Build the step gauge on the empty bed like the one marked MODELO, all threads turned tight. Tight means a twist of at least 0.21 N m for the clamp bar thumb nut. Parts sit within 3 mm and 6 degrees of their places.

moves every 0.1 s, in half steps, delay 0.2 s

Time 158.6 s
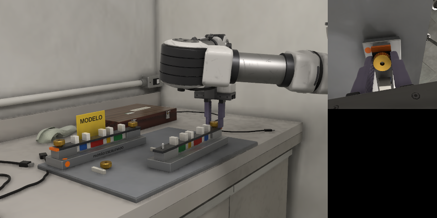C510 R532565520500600500576500435027e506512434

R500500500499612503500
R499500498499612503500
R499500498500612500500e501510502
R499500498498612501500
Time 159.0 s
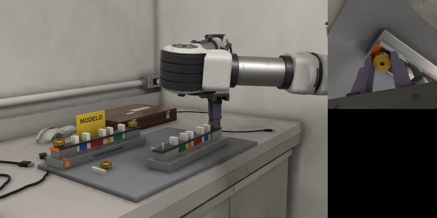C510 R532565520500600500501500400027e506516435

R499500498498614501500
R499500498498614501500e500512504
R499500498498612501500
R499500498498612501500e498504501
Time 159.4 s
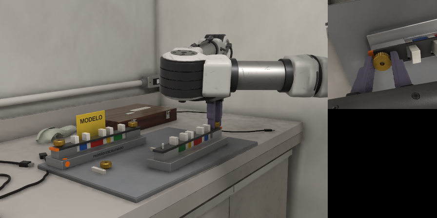C510 R532565521500600500425500434027e506518435

R499500498498604501500
R499500498498566501500
hold
hold
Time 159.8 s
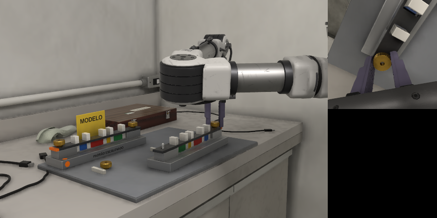C510 R533565521501600500400501505027e506520435

hold
R499500498501490502512
R499500498501474502500
R499500498500436500500e499488498
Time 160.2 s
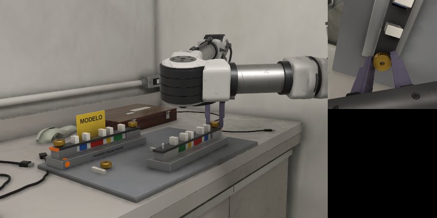C510 R533565521501600500400501509027e506520435

R499500498499400498500
R500500500500384500500e500488500
R500500500500382500500e501482502
R500498500502382499500
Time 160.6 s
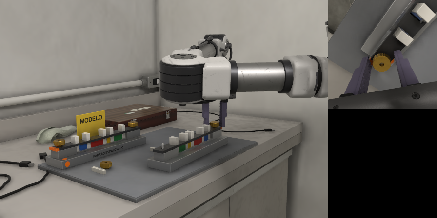C510 R532565520500600500411500455039e506518435

R500500500502382499500e501488497
R500500500502382499500
R500500500500382500500e501484502
R500500500501382497500
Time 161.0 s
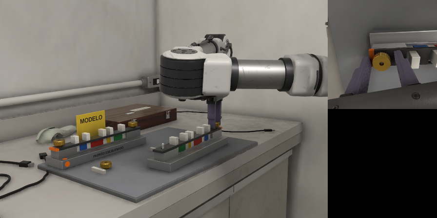C510 R532565520500600500479500402039e506515434

R500500500501382497500e502484499
R500500500500382500500
R500500500500382500500
R501500502502382499500e502484499
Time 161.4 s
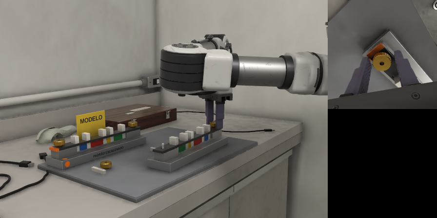C510 R532565520500600500563500422039e506512434

R500500500502382499500
R500500500500382500500e502480499
R500500500501382497500
R500500500501382497500e504478498
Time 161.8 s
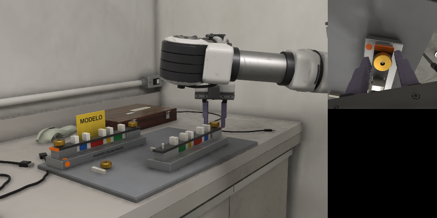C510 R532565520500600500600500500039e506509434

R500500500500382500500
R500500500500384500500e504474498
R500500500502384499500
R500500500502382499500
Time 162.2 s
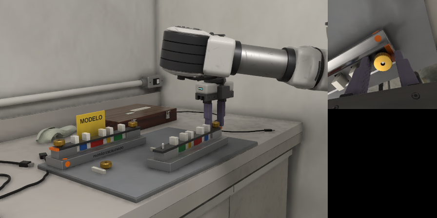C510 R532565520500600500563500577039e507504434

R500500500502382499500e505476502
R501500502502382499500
R500500500501388497461e507474501
R500500500501422497500
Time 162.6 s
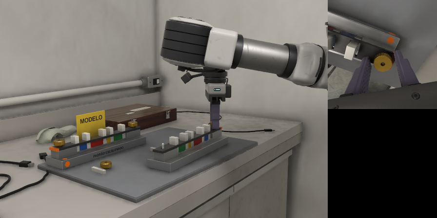C510 R532565520500600500480500598039e508499434

R500498500500458500500
R500500500500484500500
R500500500500496500500
R500500500
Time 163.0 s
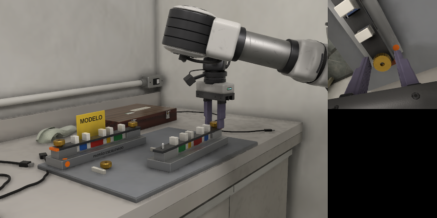C510 R532564520500600500435500576032e509496434

hold
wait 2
R500500500500546500500
R500500500500594500500e496520500
R500500500498610501500
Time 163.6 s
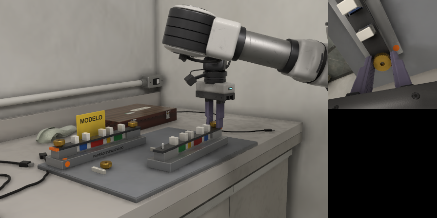C510 R532564520500600500438500579027e508498434

R500500500499610503500
R500500500500610500500e496522500
R500500500500610500500
R500500500498612501500e496518500
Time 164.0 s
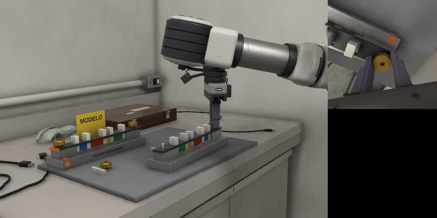C510 R532565520500600500515500599027e507503434

R500500500499612503500
R499500498500610500500e497520499
R499500498498610501500
R499500498498610501500e497514499
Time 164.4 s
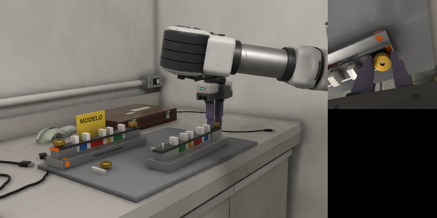C510 R532565520500600500584500555027e507507434

R499500498499612503500
R499500498499612503500e498516501
R499500498498610501500
R499500498498610501500e499510503
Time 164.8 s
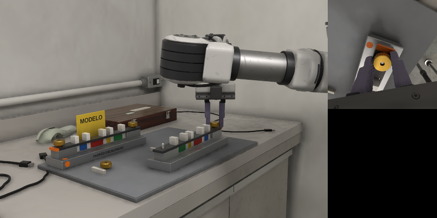C510 R532565520500600500597500475027e506511434

R500500500501610502500
R500500500501610502500e499512498
R500500500501608502500
R500500500500588500500
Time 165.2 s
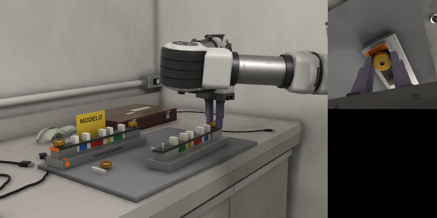C510 R532565520500600500547500412027e506514434

R500500500500564500500e500504500
R499500498501552502500
R499500498499552503500
R499500498498552501500
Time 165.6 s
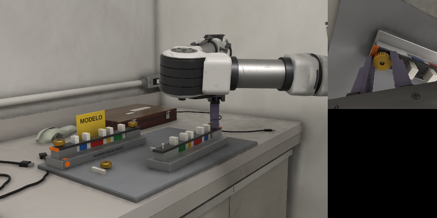C510 R532565521501600500488500401026e506516435

R499500498500550500500
R499500498500550500500e501502502
R499500498500550500500
R500500500500490500500
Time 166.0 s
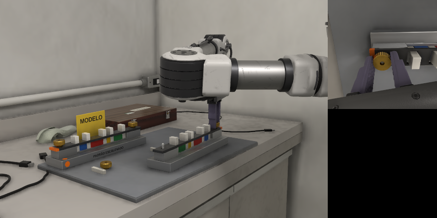C510 R532565521500600500452500412027e506517435

R500500500500468500500
hold
hold
hold
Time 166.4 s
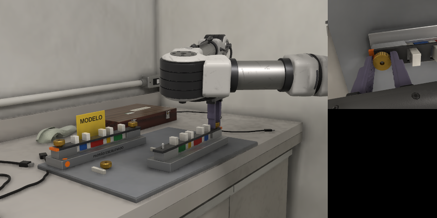C510 R532565521500600500451500413026e506518435

R499500498500508500500
R499500498500516500500
R500500500500520500500
R500500500500518500500
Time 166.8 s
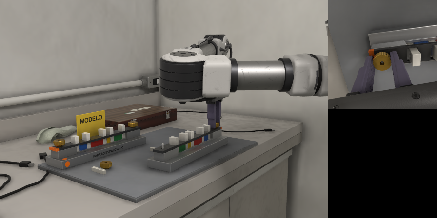C510 R532565521500600500447500415026e506518435

hold
hold
R499500498500502500514
R499496498498502501500
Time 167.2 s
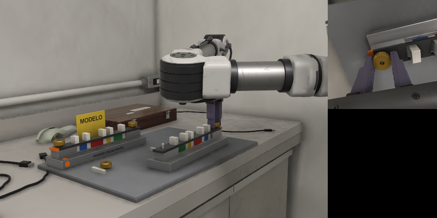C510 R532565521500600500441500419026e506518435

R499482498
R499466498
R489462492500492500500e502474490
R475464481500480500500e505460470
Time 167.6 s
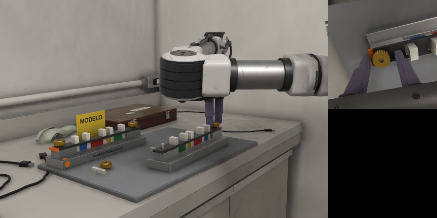C510 R532561520500600500441500420040e506516435

R449474463500460500500e509468444
R426484448500442500500e514482430
R413494441500432500500e516494426
R409502437500430500500e519500427
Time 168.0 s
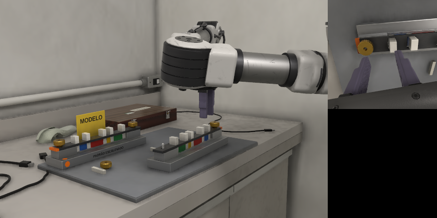C510 R521555513500600500466500406040e508510425

R408506435500428500500e521502431
R408510435500428500500e522500437
R407512438500428500500e520504447
R407514438500428500500e518504457
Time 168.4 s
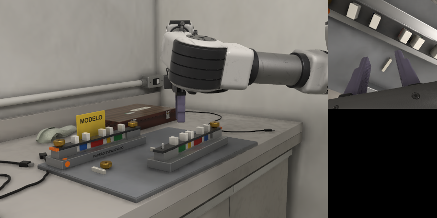C510 R502556499500600500519500402040e512510410

R409518437500428500500e516506465
R409520437501428502500e513506473
R407522438501428502500e512506476
R409524437500430500500e508506485
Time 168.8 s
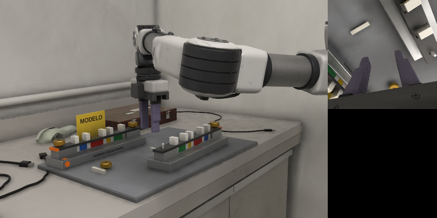C510 R481560485500600500568500427040e516512402

R416528442500436500500
R427532450500444500500
R448530464499460503500
R469526480499476503500
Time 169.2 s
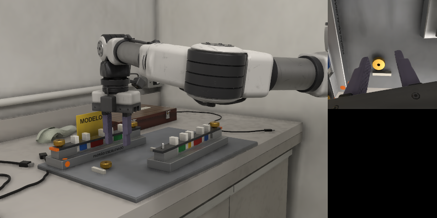C510 R463566472501600500595499468040e517515400

R487516493
hold
hold
R501498502500500500500
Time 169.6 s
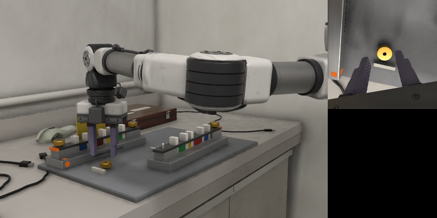C510 R459570469500600500598500478040e517517400

R502500499
R504510498
R506520499502498499500e504504494
R506526499
R504526498
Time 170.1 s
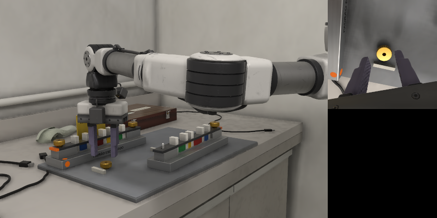C510 R460571469500600500598500479040e517517399

R500524500
R500518500
R500510500
hold
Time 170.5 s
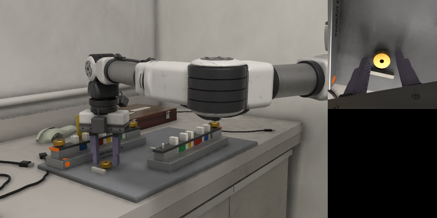C510 R460577469500600500598500479040e517520399

hold
R500498500500500500478
hold
R500500500
hold
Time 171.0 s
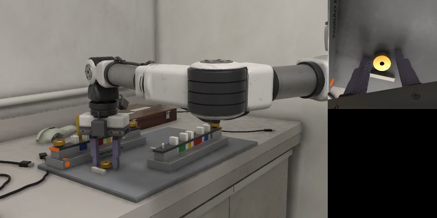C510 R460577469500600500598500479038e517520399

hold
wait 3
R503488501500494500500
R506476499500484500500
R513472498500466500500
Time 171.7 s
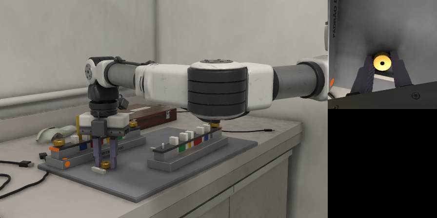C510 R460577469500600500598500480027e517520399

R519474497499448498500
R525478496499436498500e506482490
R527478495500430500500e509480486
R527480495500426500500e511484483
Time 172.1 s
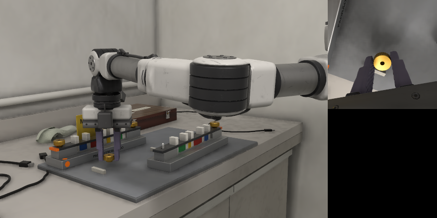C510 R464571469501600500599500510027e518517397

R527480495502426499500e511488483
R528482497502426499500e511486486
R529484496500426500500
R527484495499426498500
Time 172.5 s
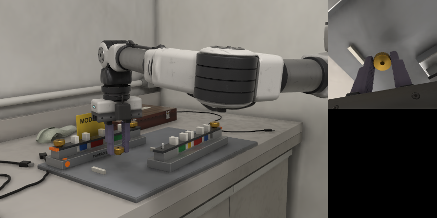C510 R469567468500600500579500561027e521513393

R527484495501426497500
R528486497502426499500e510486488
R528486497500424500500e511478487
R527488495500424500500e511482487
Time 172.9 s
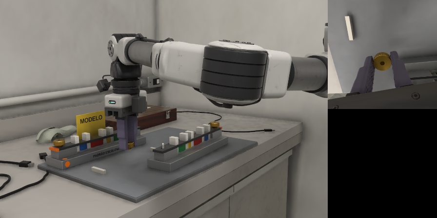C510 R476563467500600500535500594027e523511390

R527488495502426499500e514486484
R528486497502426499500e513484486
R529488494500426500500e512484489
R529488496499426498500e512482489
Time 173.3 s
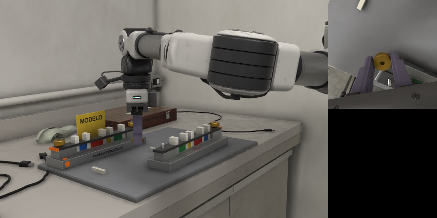C510 R481561466500600500479500598027e526507387

R528490497501426497500e512482489
R527490495500426500500e514480488
R527490495500426500500e514482488
R525492496502430499500e513482491
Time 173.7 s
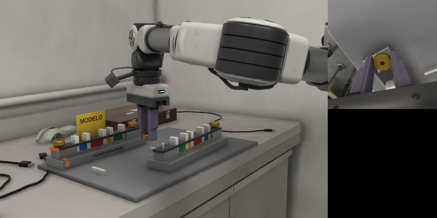C510 R488558465501600500430500571027e529503385

R521496498502438499500e513482491
R517500498500456500500
R511504499500472500500
R506502499500484500500
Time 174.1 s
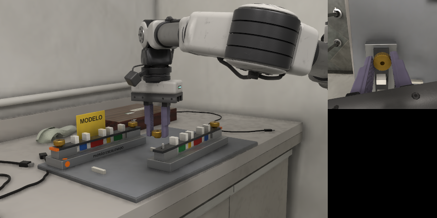C510 R493557464500600500405500530027e532500383

hold
R500500500
hold
hold
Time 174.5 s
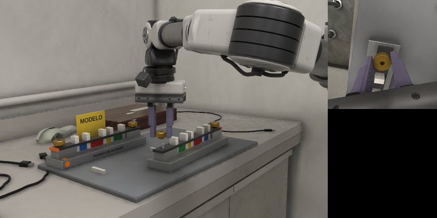C510 R494557464500600500402500520027e532500382

R500502504
R502504508
R503504510
R503504510
R503506510
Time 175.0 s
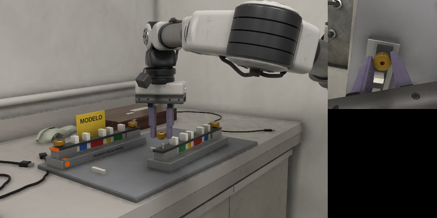C510 R494558466500600500402500520027e531500383

R502508508
R503508505
R501506502
R500506500
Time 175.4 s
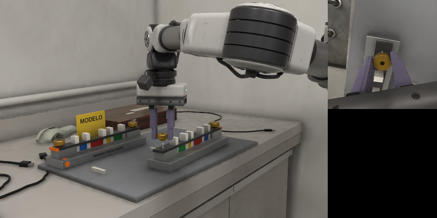C510 R495560467500600500402500521027e530501384

R500508500
R500510500
R500510500
R500510500
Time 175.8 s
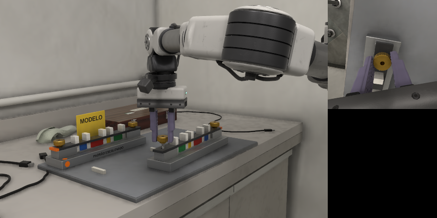C510 R495561467500600500402500521027e530502384

R500510500
hold
R500502500
hold
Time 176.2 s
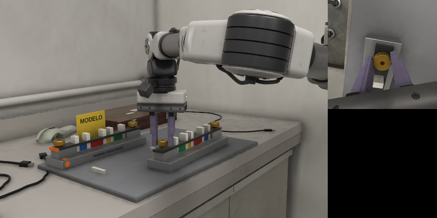C510 R495563467500600500402500520027e530503384

hold
R500502500500548500500e498506501
R500502500498594501500
R500502500498610501500e496520500
R500500500500612500500
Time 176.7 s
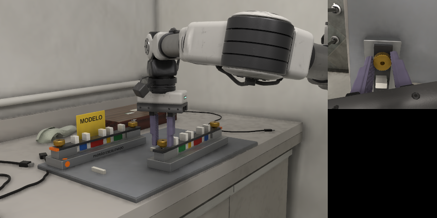C510 R495563467500600500415500552027e529504384

R500500500500614500500e496518502
R500500500498614501500
R500500500498612501500e496516502
R500502500498612501500
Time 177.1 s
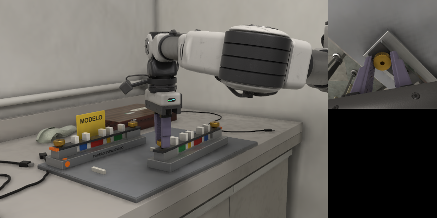C510 R495563467500600500483500599027e529509384

R500500500498612501500e499514498
R500500500497612499500
R500500500497612499500e496512502
R500500500498612501500
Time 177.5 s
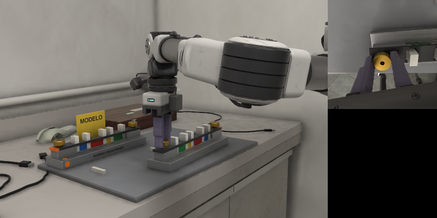C510 R495563468500600500562500578027e528512384

R499500498498612501500e498512501
R499500498498612501500e501506497
R499500498498612501500
R499500498498614501500e498512501
